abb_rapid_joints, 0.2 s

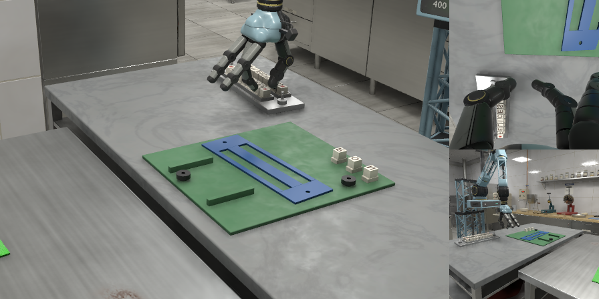R joints 15 39 -19 117 30 26 -39, 566 -296 107, 4 -1 -100, 95 -31 4, 30, tips 0 -28 176, 30 125 157, 0 26 178, -30 124 157. Torso joints 654. Camera 1883 734 702, -68 -60 -42, -66 75 2
MoveAbsJ [15.2,39.3,-19.0,117.2,30.2,25.6,-39.3], vmax, fine, tool0;
g_MoveTo 30.2;
Set_thumb [0.0,-27.9,175.9];
Set_index [30.3,124.7,157.0];
Set_middle [0.0,25.6,178.1];
Set_ring [-30.3,124.5,157.0];
Set_torso [653.9];

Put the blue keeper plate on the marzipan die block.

MoveAbsJ [8.8,41.2,-20.2,113.3,29.1,28.6,-33.1], vmax, fine, tool0;
g_MoveTo 29.5;
Set_thumb [0.0,-27.6,175.9];
Set_index [30.3,124.7,157.2];
Set_middle [0.0,25.0,178.1];
Set_ring [-30.3,125.0,156.9];
